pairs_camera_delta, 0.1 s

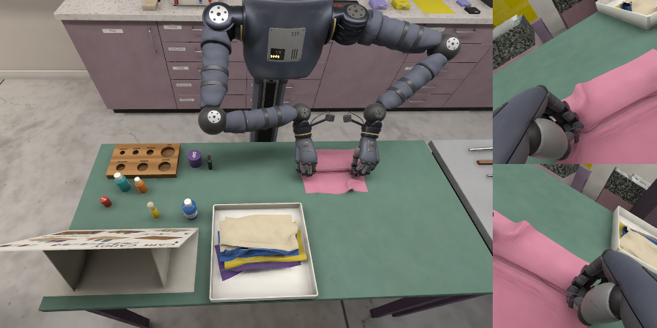R 244 23 1000, 17 65 74, 5 75 -66, 0, tips 15 46 121, 18 58 125, 4 58 124, -12 55 120, -27 54 109. L 406 23 1006, -22 65 73, -4 -75 66, 0, tips 12 -50 120, 19 -57 125, 4 -57 124, -12 -57 120, -28 -55 109. Base. Camera 826, 3 -59 -80

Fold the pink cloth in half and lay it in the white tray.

R: position x=-1 y=+1 z=+2 rotation rx=+0.2 ry=+0.0 rz=+0.2 thumb thumb_x=+5 thumb_y=+27 thumb_z=-16 index index_x=+2 index_y=-21 index_z=-9 middle middle_x=+0 middle_y=-9 middle_z=-4 ring ring_x=+0 ring_y=-1 ring_z=+0 little little_x=+0 little_y=+0 little_z=+0 | L: position x=+3 y=+2 z=+2 rotation rx=+0.2 ry=+0.0 rz=-0.3 thumb thumb_x=+7 thumb_y=-25 thumb_z=-15 index index_x=+0 index_y=+22 index_z=-10 middle middle_x=+0 middle_y=+10 middle_z=-4 ring ring_x=+0 ring_y=+2 ring_z=+0 little little_x=+1 little_y=+1 little_z=+0 | base forward=+0 left=+0 turn_left=+0.0
